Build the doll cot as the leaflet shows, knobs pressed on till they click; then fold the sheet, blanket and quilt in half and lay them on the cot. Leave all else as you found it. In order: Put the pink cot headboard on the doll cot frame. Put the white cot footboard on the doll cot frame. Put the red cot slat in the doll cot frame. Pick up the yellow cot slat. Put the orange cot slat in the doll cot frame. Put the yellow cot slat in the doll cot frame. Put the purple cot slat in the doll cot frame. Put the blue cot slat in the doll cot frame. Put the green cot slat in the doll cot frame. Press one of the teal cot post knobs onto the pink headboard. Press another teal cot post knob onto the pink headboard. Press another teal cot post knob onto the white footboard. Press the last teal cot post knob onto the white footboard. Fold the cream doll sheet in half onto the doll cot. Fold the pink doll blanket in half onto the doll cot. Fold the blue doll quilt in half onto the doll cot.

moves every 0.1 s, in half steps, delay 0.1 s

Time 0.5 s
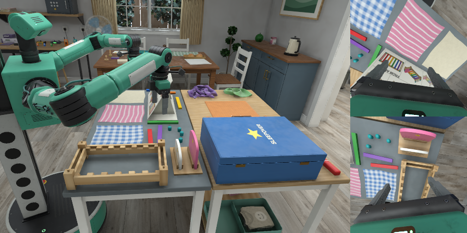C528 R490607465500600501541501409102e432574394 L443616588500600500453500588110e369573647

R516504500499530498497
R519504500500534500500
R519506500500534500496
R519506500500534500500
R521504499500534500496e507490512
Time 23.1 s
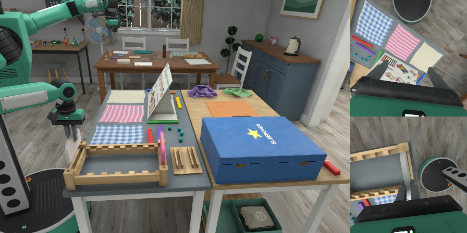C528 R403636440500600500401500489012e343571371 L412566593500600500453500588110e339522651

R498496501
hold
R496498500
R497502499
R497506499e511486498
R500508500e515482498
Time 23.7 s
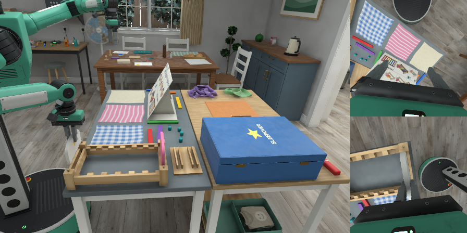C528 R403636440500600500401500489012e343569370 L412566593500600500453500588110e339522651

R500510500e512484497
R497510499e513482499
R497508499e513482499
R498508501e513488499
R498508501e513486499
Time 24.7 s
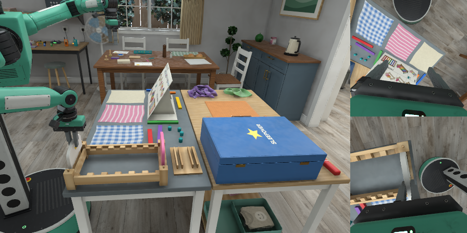C528 R404643440500600500401500490012e348562370 L412566593500600500453500588110e339522651

R497508502e517486501
R498508501e517488501
R497508499e517484501
R497508499e514486501
R498508501e515492502
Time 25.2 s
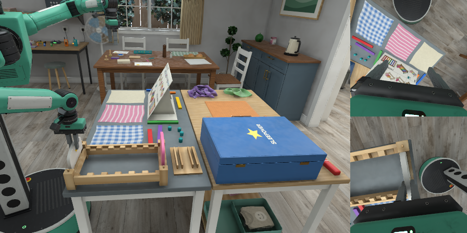C528 R404646440500600500401500490012e352558370 L412566593500600500453500588110e339522651

R497510502e517490501
R497510502e520486502
R497508499e515490502
R497508499e515490502
R498508501e515494502
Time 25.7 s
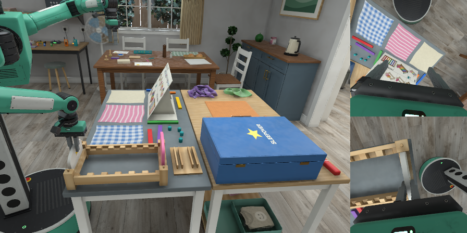C528 R404649440500600500401500490012e355555371 L412566593500600500453500588110e339522651

R498510501e522492506
R497510499e515492502
R498508501e516494504
R496508500e516494504
R496510500e516494504
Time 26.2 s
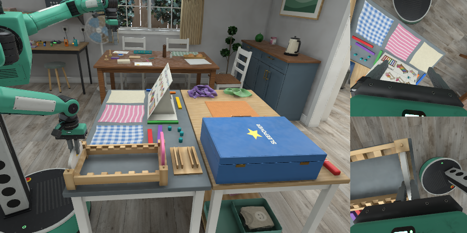C528 R404652440500600500401500490012e359553371 L412566593500600500453500588110e339522651

R498508501e518492503
R498508501e521492504
R498508501
R498498501
hold
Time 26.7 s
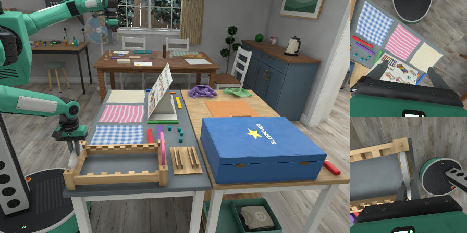C528 R404654440500600500401500490012e362551372 L412566593500600500453500588110e339522651

hold
hold
hold
hold
R496498500500500500526
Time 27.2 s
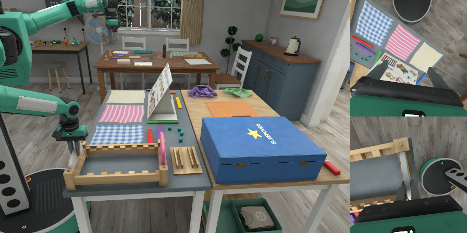C528 R404654440500600500401500490012e362551372 L412566593500600500453500588110e339522651

hold
hold
R498498501
hold
hold
R497484499
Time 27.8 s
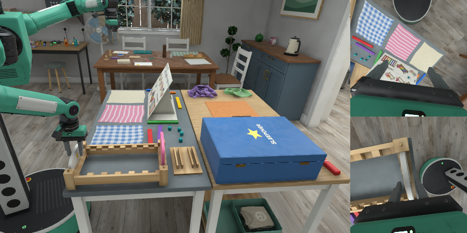C528 R404654440500600500401500490038e362551372 L412566593500600500453500588110e339522651

R497468499
R497450502e467504492
R499438505
R512438516
R527446530
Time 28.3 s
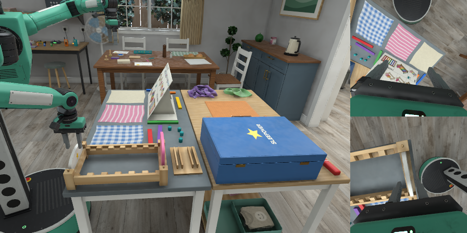C528 R404643441500600500401500490038e355552370 L412566593500600500453500588110e339522651

R549466550
R562486565
R569496573
R569496573
R566494572
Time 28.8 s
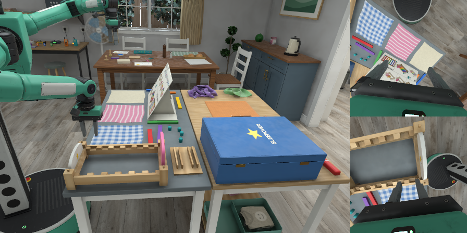C528 R419637456499600500401499490038e374553376 L413566593500600500453500588110e339522651

R566494572501500497500
R566496572e595498562
R568498571e589494568
R572506569e584492571
R570514566500498500500
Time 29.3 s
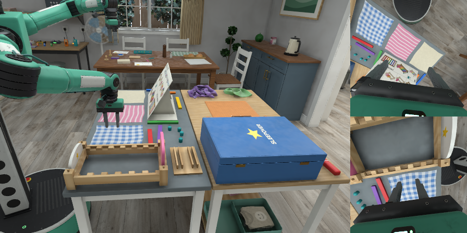C528 R438637474500600500401500490038e400553392 L412566593500600500453500588110e339522651

R570518566
R570522566501498497500
R571522565501498497500
R571522565501496497500
R571522565
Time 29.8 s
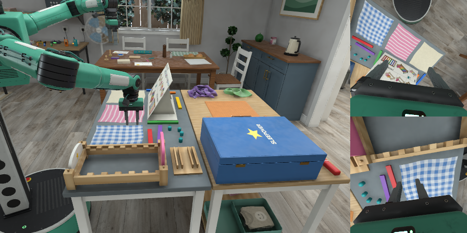C528 R457642492500600500401500488038e418554411 L412566593500600500453500588110e339522651

R569524561e546512584
R561526555502498499500
R550530545
R531538528499498498500
R513542513
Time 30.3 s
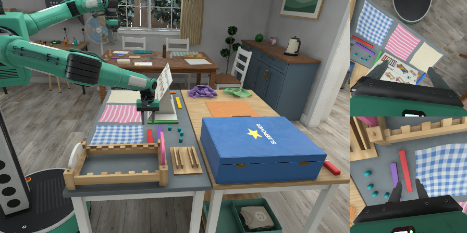C528 R474650506500600500401500486038e428558430 L412566593500600500453500588110e339522651

R502538503
R497528499
R497514499
hold
hold
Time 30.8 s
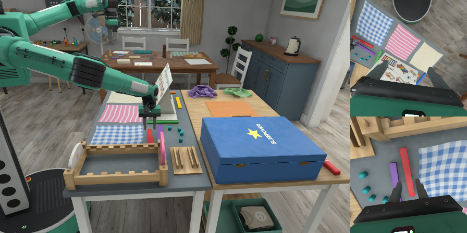C528 R475658506500600500401500486038e430562435 L412566593500600500453500588110e339522651

hold
R499524503
R500550504
R500562504
R501556502
R498536501
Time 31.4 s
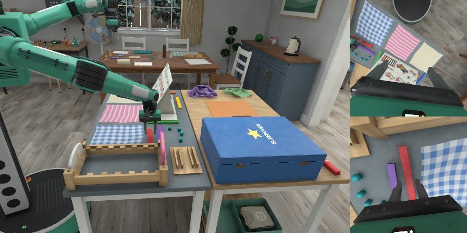C528 R475667507500600500401500486038e430567438 L412566593500600500453500588110e339522651

hold
hold
hold
hold
R498502501
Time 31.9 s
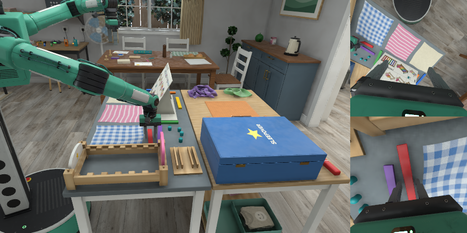C528 R475672507500600500401500486038e430569440 L412566593500600500453500588110e339522651

R497506499
R496508500
R496506500
R498506501
R498508501
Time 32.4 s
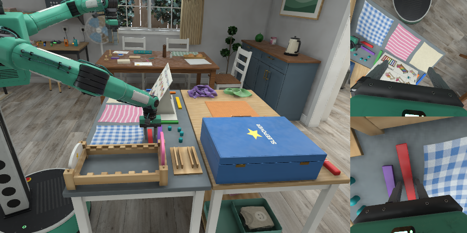C528 R475674507500600500401500486038e430570440 L412566593500600500453500588110e339522651

R497508502
R496508500e503502512
R497508499
R497498499
hold
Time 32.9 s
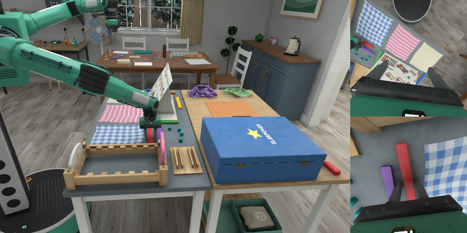C528 R475675507500600500401500486038e430571442 L412565593500600500453500588110e339522651

hold
hold
hold
hold
R500498500500500500462
hold
